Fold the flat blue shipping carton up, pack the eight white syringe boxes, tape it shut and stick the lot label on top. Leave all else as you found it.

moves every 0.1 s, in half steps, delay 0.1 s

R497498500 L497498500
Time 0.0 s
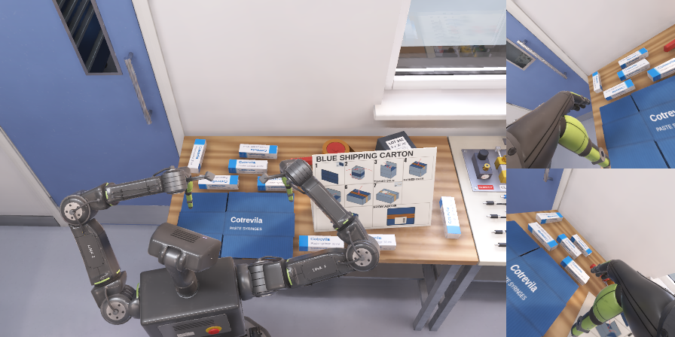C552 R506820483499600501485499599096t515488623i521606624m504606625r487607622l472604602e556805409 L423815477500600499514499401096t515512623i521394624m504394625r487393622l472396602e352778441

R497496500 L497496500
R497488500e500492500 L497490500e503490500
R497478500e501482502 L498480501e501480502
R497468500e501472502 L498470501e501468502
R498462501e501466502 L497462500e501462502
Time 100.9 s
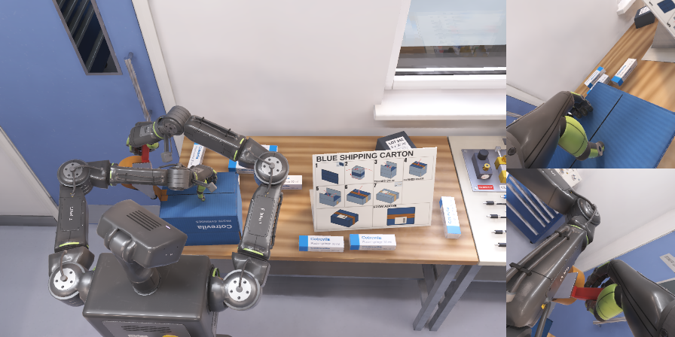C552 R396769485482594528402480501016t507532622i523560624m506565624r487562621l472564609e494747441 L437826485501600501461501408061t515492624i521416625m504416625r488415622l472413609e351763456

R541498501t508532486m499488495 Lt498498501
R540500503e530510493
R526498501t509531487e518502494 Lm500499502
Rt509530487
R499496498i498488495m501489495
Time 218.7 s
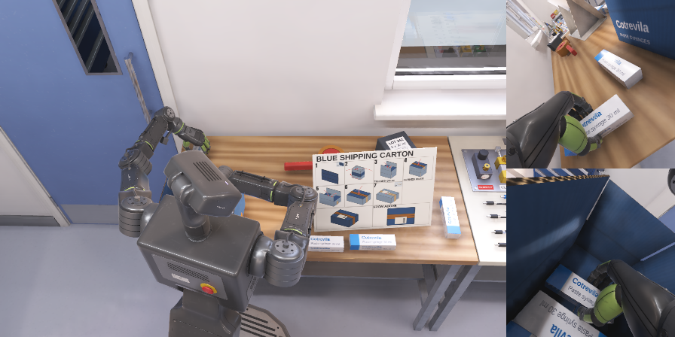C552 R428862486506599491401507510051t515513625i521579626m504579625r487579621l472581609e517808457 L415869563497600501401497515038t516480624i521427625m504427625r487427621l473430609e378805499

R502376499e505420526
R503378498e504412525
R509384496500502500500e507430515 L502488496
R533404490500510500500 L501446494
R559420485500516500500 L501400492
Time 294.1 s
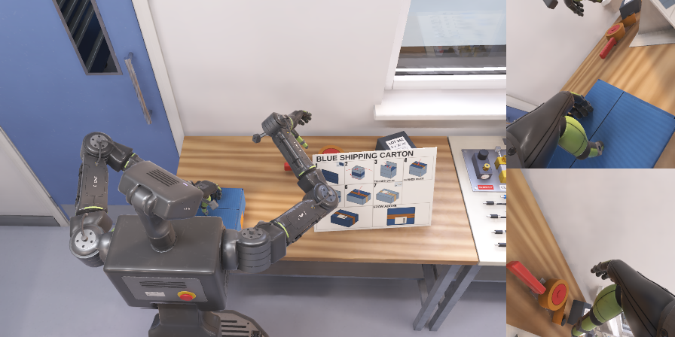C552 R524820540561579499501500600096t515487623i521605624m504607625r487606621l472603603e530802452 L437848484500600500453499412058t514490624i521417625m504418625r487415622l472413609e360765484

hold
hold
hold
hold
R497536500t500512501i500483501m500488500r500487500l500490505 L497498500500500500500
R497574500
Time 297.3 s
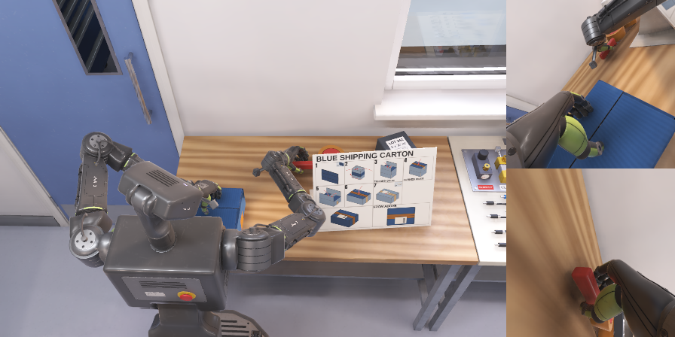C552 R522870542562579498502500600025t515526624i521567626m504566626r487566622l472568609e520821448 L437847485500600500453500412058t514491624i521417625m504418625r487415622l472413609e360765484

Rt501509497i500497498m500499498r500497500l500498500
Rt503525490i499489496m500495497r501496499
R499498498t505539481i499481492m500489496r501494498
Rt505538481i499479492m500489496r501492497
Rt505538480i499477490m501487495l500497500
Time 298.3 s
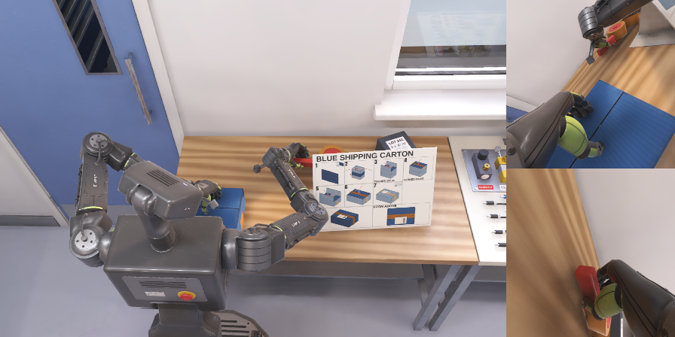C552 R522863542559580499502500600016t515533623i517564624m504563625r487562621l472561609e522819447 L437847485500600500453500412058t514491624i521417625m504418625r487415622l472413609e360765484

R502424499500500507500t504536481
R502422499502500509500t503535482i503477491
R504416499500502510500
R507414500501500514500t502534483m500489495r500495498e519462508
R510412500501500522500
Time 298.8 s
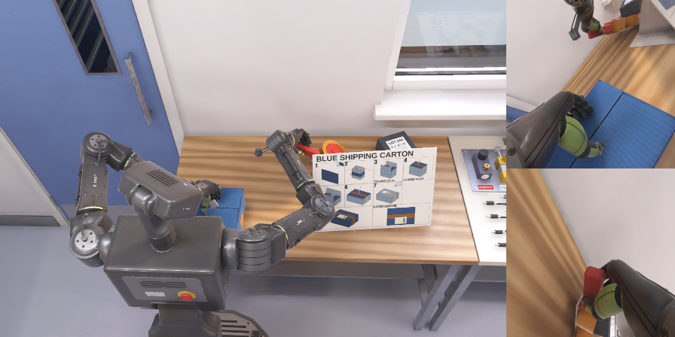C552 R523843542551586498502500600016t516533623i517564624m504563625r488561621l472561609e527813448 L437847485500600500453500412058t514491624i521417625m504418625r487415622l472413609e360765484

R514414499501502527500t501533484
R514420499500502530500t501532485i503478492
R516428498502500529500r501496499
R516436498502500529500
R512432499501500522500t499531486i500480493
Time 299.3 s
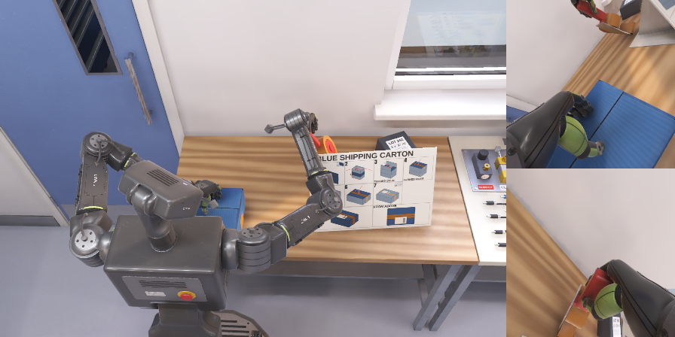C552 R526823542526597499502500600016t516533623i520564625m504563625r487561622l472561609e532803449 L437847485500600500453500412058t514491624i521417625m504418625r487415622l472413609e360765484

R504420499501500512500t499530486i500481493m501489495r501495498
R500428500t499529487i500482493
R497462500t499528488i499483494
Ri498484495r500497499
R499496498t500527489i498485495m500489495
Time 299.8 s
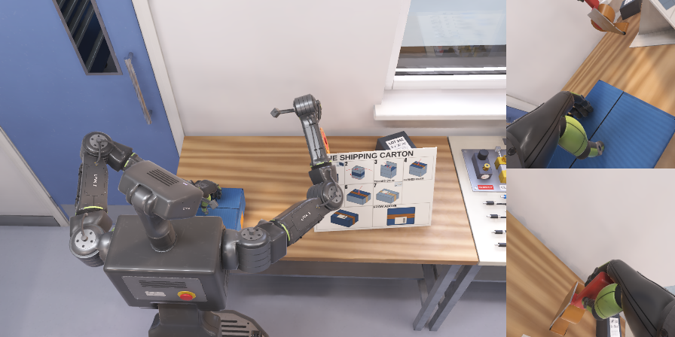C552 R528810542517599500502500600016t515532623i522563625m504564625r487561621l472561609e533797452 L437847485500600500453500412058t514491624i521417625m504418625r487415622l472413609e360765484

hold
Rt501526490e506490498
Rt501525490e518470494
Re523462490
Re522460489
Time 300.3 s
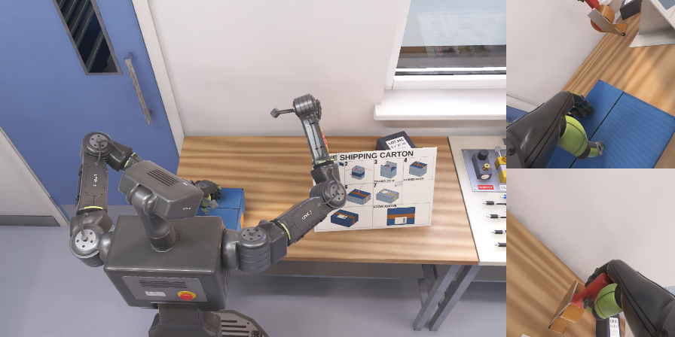C552 R528810542518598500502500600017t514532623i521563625m504564626r487560621l472561609e535794451 L437847485500600500453500412058t514491624i521417625m504418625r487415622l472413609e360765484

Re517462492
R498494497t501527489e515460493
Re514460492
Re513458490
Re510458493
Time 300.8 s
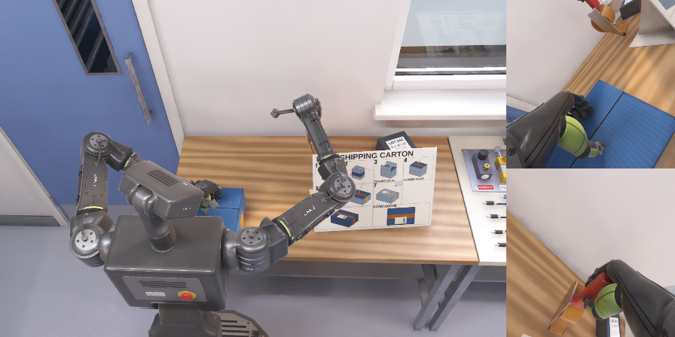C552 R528810542518598499502500600017t514532623i521563625m504564626r487560621l472561609e540783447 L437847485500600500453500412058t514491624i521417625m504418625r487415622l472413609e360765484

Re506462495
Re503464498 Le503504500
R499494498t502526489m500488494e502462496
Re500462497
Re499464498
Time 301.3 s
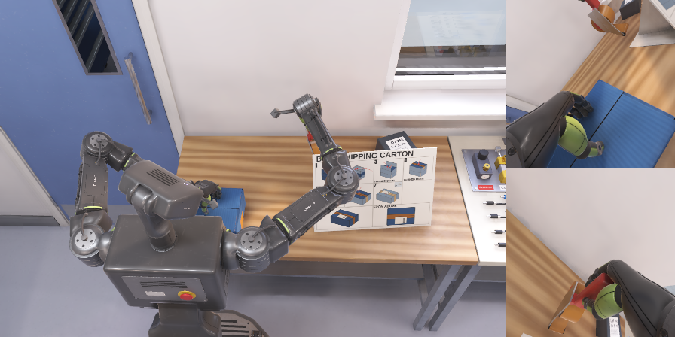C552 R528810542518598500502500600017t514532623i521563625m504564626r487560621l472561609e542773445 L437847485499600500453499412059t514491624i521417625m504418625r487415622l472413609e360765484

R498496497e497470500
Re497478500
hold
hold
hold
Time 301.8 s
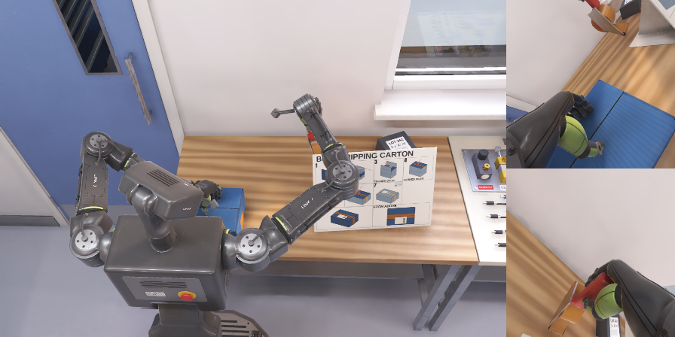C552 R528810542517598500502500600017t514532623i521563625m504564625r487560621l472561609e542766444 L437847485500600500453500412059t514491624i521417625m504418625r487415622l472413609e360765484

R475496497494488495500
R451494495487474492500
R440494493484470492500
R441494492484470492500t502527489i500484494m501487493r501498500
R443496491484468492500
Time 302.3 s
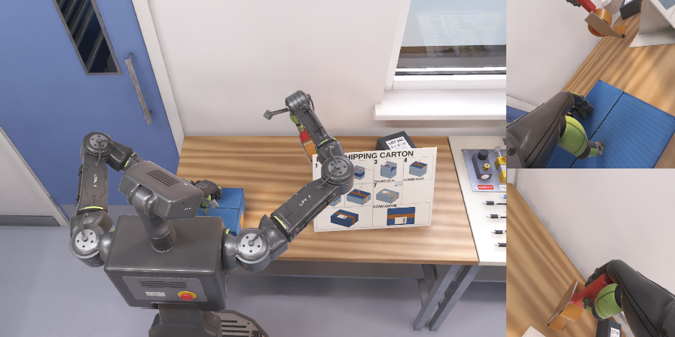C552 R518810541522597494485510598017t514532623i521563625m504564625r487560621l472561609e539765448 L437847485500600500453500412059t514491624i521417625m504418625r487415622l472413609e360765484

R444496492486468491500
R442494494486470491500
R442494494484470492500t502529488i498486495r500497499
R441496492484470492500e465490529
R443496491486470491500e461488532
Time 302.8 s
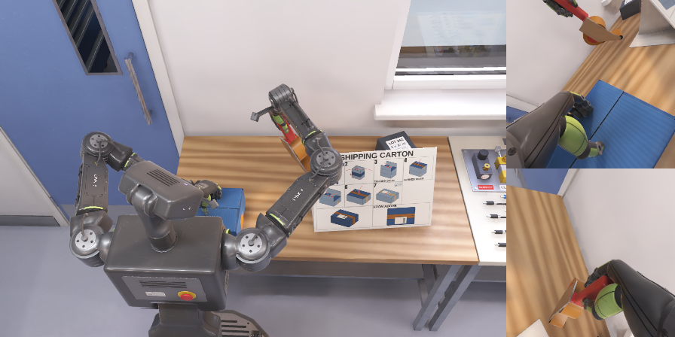C552 R503810539532594488458526587016t514532624i522562625m505564625r487560622l472561609e532764456 L437847485500600500453500412059t514491624i521417625m504418625r487415622l472413609e360765484

R443494491486470491500e460492530
R441496492483470491500e453494534
R442496494484470492500t503529488i499485495
R442496494486470491500
R443498491484468492500
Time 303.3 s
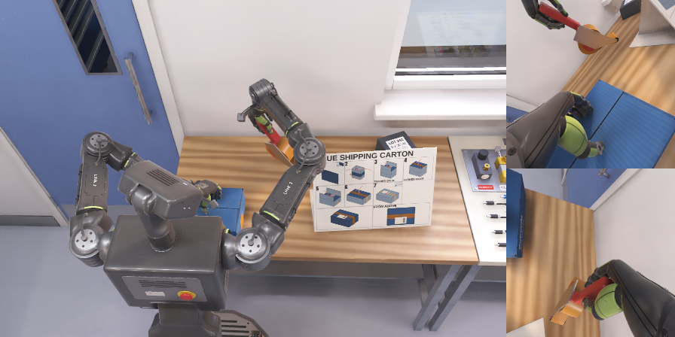C552 R489810537543589485438541567016t514531624i522562625m504564625r487559621l472561609e521762463 L437847485500600500453500412059t514491624i521417625m504418625r487415622l472413609e360765484

R447500490483468491500
R463506491484468489500
R480510493486470491500t504529488i498487495
R502518493485472494500
R521524494487474492500
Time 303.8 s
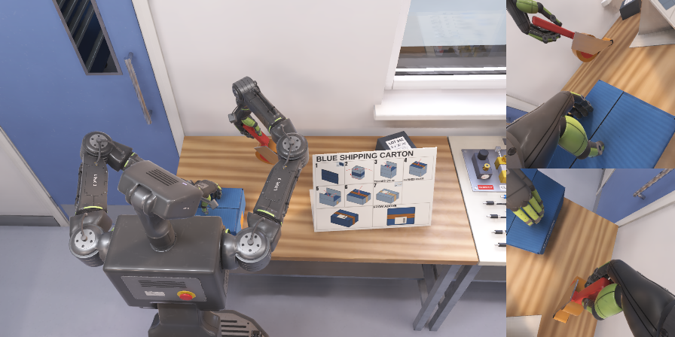C552 R480812536554583486426555539017t514531624i522562624m504563624r487559621l472561609e510763470 L437847485500600500453500412059t515491624i521417625m504418625r487415622l472413609e360765484

R535524493486472491500
R542520493484470489500
R547518492483468491500t504531487i499486495m500487494
R550516492483468491500
R550512492486470491500e494504502
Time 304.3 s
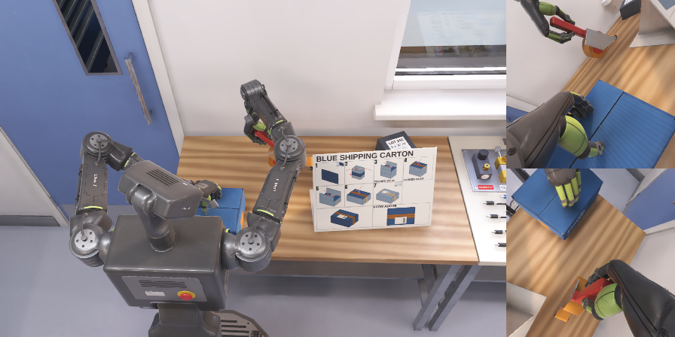C552 R490819535562578490423563511017t515531624i521562624m504563624r487558621l472561609e508767471 L437847485500600500453500412059t515491624i521417625m504418625r487415622l472413609e360765484

R545510493486472491500e490502503
R526504495491482494500
Rt503530487r501500501
R498496497
Rt503529488m501488494
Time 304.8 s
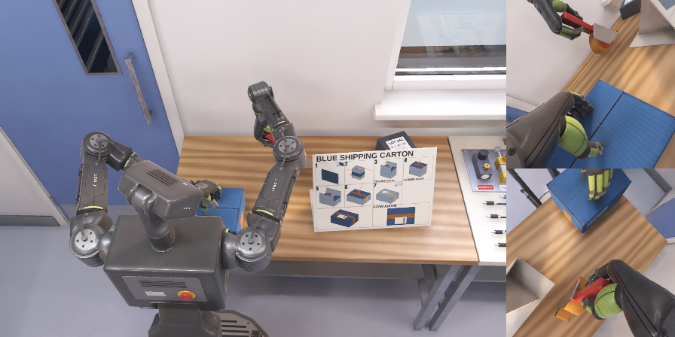C552 R499822534567574496426566490017t515531624i521562624m504563624r487558621l472561609e507768472 L437847485500600500453500412059t514491624i521417625m504418625r487415622l472413609e360765484

R498498497
R489516496501502492500r500502501
R481536495500502487500
R476542495499502486500
R476538495499504486500
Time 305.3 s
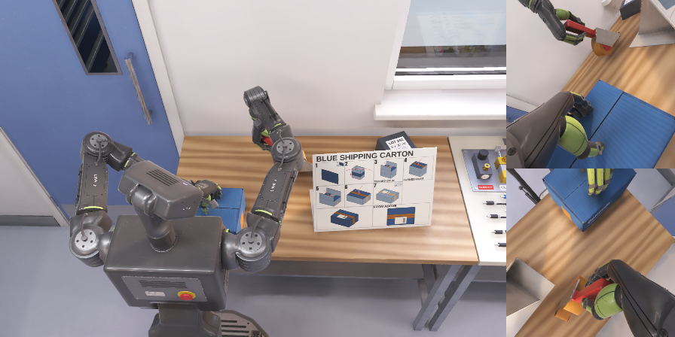C552 R497827534571570494430570490017t515531624i521562624m505563624r487558622l472561609e506770472 L437847485500600500453500412059t514491624i521417625m504418625r487415622l472413609e360765484

R482534496502502489500
R489528496502500493500
R495522496
R498516497t503530487r500501500
R499510498499500498500
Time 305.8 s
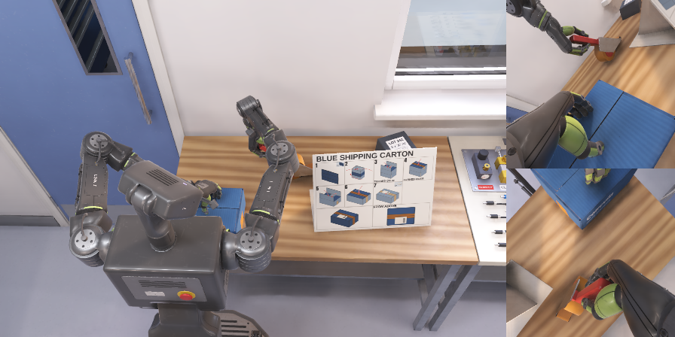C552 R494836533575566494434575492017t515531624i521562624m505563624r487558622l472561609e502775474 L437847485500600500453500412059t515491624i521417625m504418625r487415622l472413609e360765484

hold
Rt502532486r501500500
hold
R503504498t501525491i500489497m500491496
Rt500509498i500496499m500497499r500499500
Rt500499500i500501500m500501500r500501500l500501500
Rt500497500i499503500m500503500r500504500l500504500
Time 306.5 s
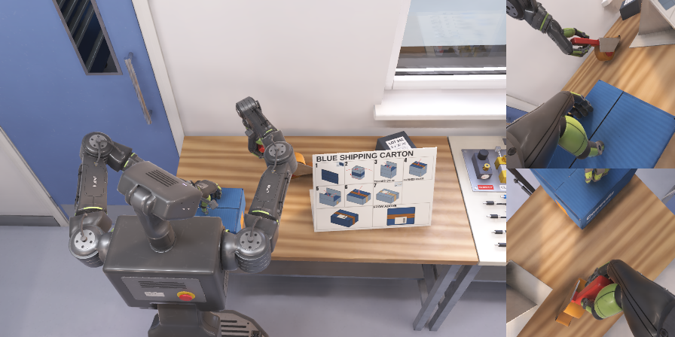C552 R494836533576565493434575491018t516530624i521562624m505563624r487557621l472561609e501776474 L437847485500600500453500412059t515490624i521416625m504417625r487415622l472413609e360765484

Rt499496499i500505500m500505500r500506500l500506500
Rt499485499i500516500m500515501r500517500l498517500
Rt499487500i500513501m500511501r500513500l499515500
Rt500492501i500508501m499507501r500513500l500511500
hold
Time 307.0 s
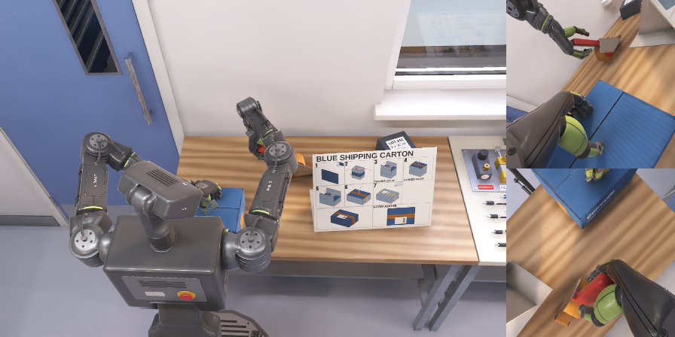C552 R494837533576565493435575491046t515516624i521577625m505576625r487573621l471578609e501776474 L437847485500600500453500412059t515491624i521417625m504418625r487415622l472413609e360765484

Rt500501500l501501500
hold
hold
R498494497
R485478497504494499500
R473462498512488499500
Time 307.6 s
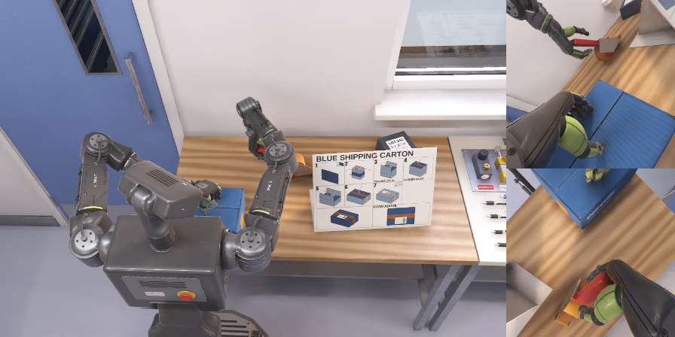C552 R494836533576565494435575491046t515516624i521577626m504577625r487578621l472580609e501776474 L437847485500600500453500412059t515491624i521417625m504418625r487415622l472413609e360765484

R476466495518480497500e530466487
R487480490524472495500
R494492489526466495500
R500498490526466495500
R501500492518480497500
